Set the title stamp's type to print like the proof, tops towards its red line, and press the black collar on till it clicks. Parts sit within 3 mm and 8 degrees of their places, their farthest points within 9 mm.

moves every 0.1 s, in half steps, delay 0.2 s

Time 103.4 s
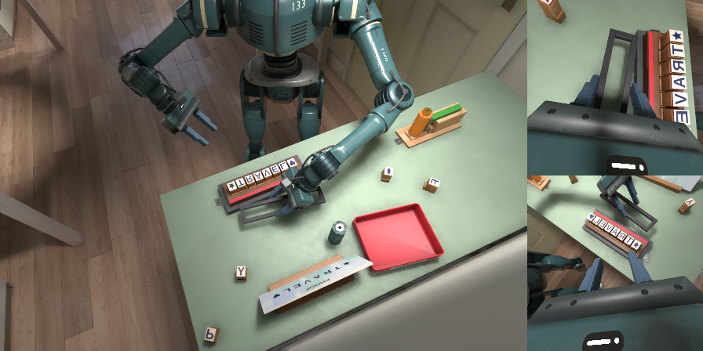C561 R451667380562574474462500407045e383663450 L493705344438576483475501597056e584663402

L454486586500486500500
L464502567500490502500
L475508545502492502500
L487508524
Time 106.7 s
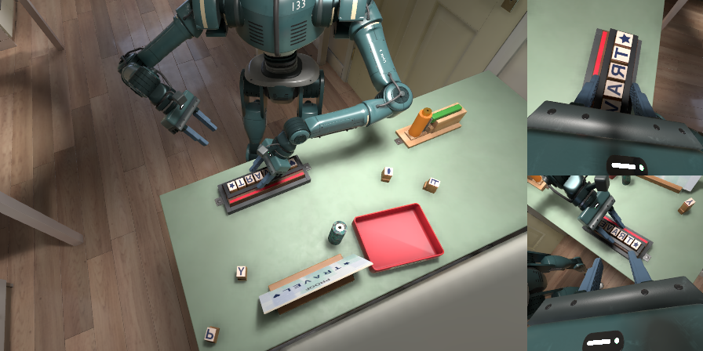C561 R451667380562574474462500407045e383663450 L480707366441577475462501593056e584665404

L500500500
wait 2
L500502500
L500506500
L500510500502500498500
L500516500
L502522500501500496500
L502526500
hold
L502528500
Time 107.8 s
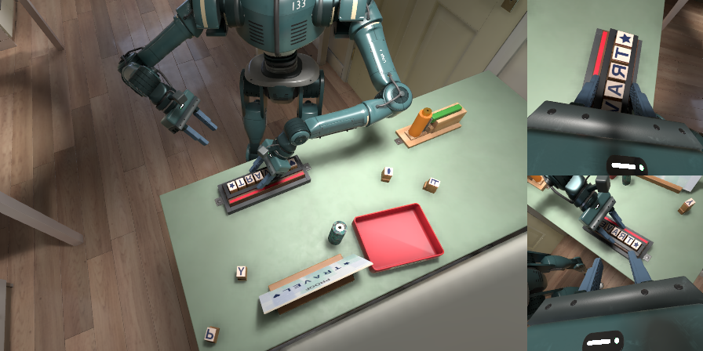C561 R451667381562574474462499407045e383663450 L480708366441576475462501593056e584666404

hold
hold
L502530500503500496500
L502532500
L502536502503500494500
L502542502
L502544502
L502546502505500491500
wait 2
L502548502
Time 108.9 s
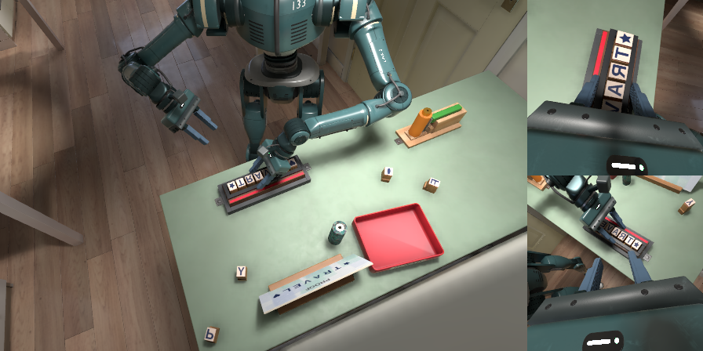C561 R451667381562574474462499407045e383663450 L480708366441576475462501593056e584666404

hold
L502550502
L502552502
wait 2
L502546500
L502540500
L500524500503500496500
L500510500502500498500
L500502500
L500498500
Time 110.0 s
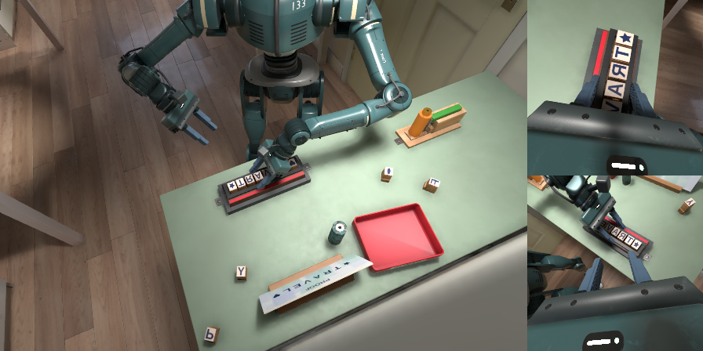C561 R451667381562574474462499407045e383663450 L480708366440576475462501593056e584666404

L500496500
hold
hold
hold
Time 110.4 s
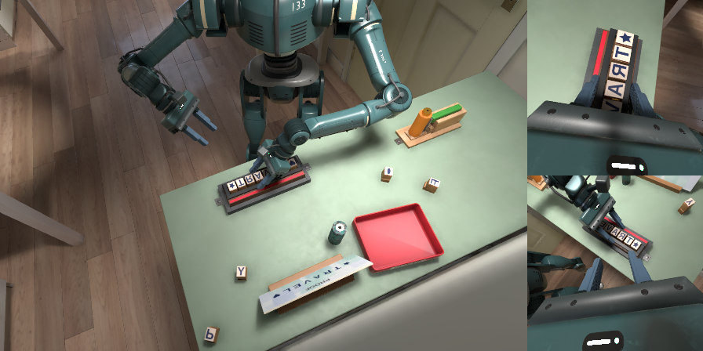C561 R451667380562574474462500407045e383663450 L480708366441577476462500593056e584666404

L500498500
L500500500500500500513
hold
L500502502500500500500
hold
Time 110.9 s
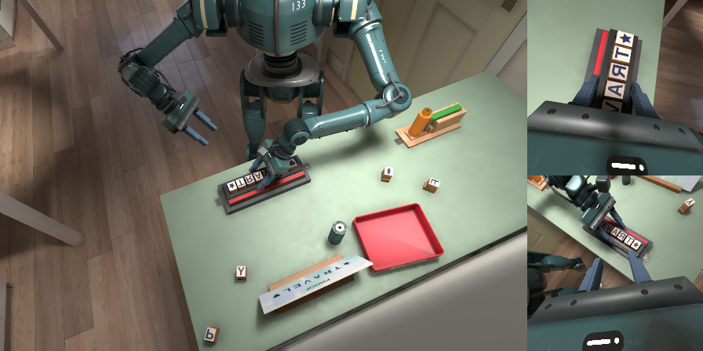C561 R451667380562574474462499407045e383663450 L480707365441577476462500593063e584666404

L502502500
L506492501
L515476506500500500517
L534442514
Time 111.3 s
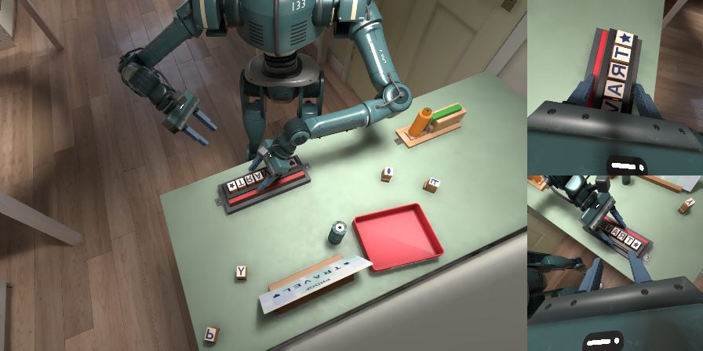C561 R451667380562574474462500407045e383663450 L480708366441577476462500593069e584666404

L557414523
L579402533
L590410539
L596438541
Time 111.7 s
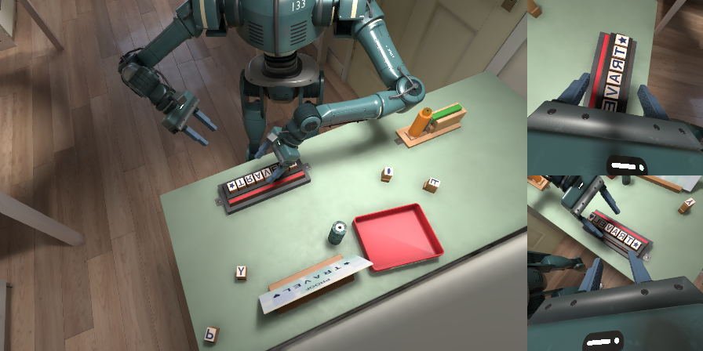C561 R451667380562574474462500407045e383663450 L489694369441577476462500593086e591661404

L596470541
L585492536
L570498530
L545500519
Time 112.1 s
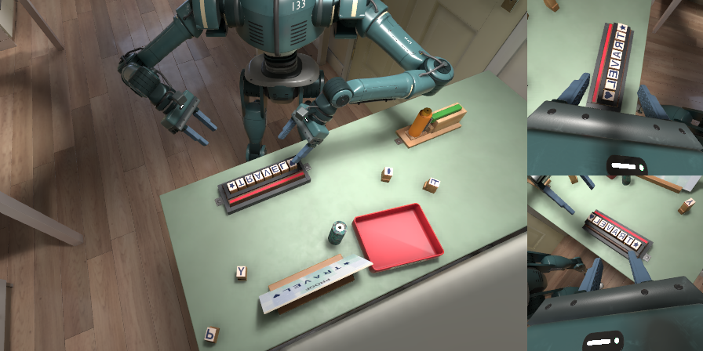C561 R451667380562574474462500407045e383663450 L508683377441577475462500593086e609653413

L524502511
L508502503
hold
hold
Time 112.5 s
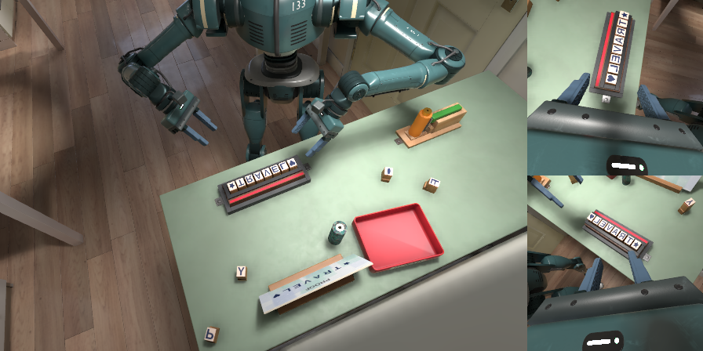C561 R451667380562574474462500407045e383663450 L517683381441577476462500593086e619651421

hold
hold
hold
hold
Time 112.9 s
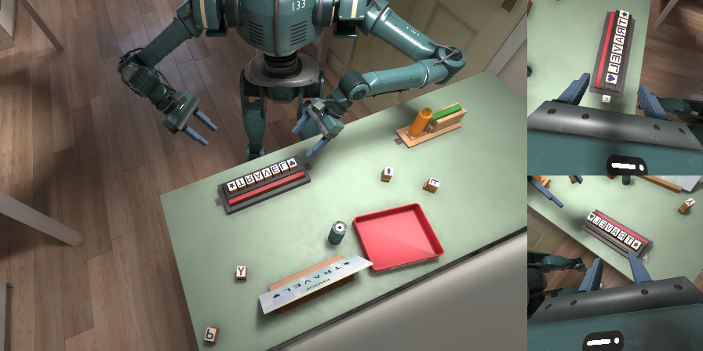C561 R451667380562574474462499407045e383663450 L517683381441577476462500593086e619651422

hold
hold
hold
hold
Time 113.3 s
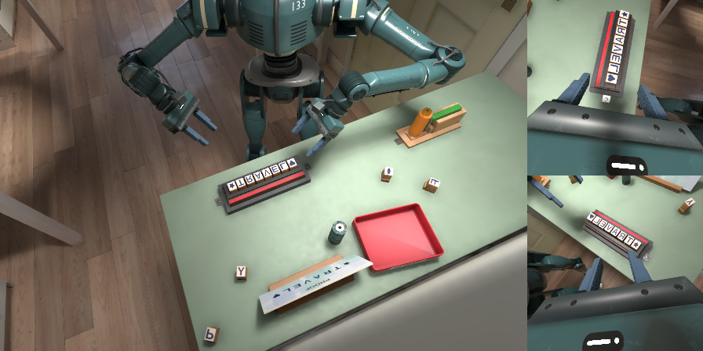C561 R451667380562574474462499407045e383663450 L517683381441577476462500593086e619651422

done
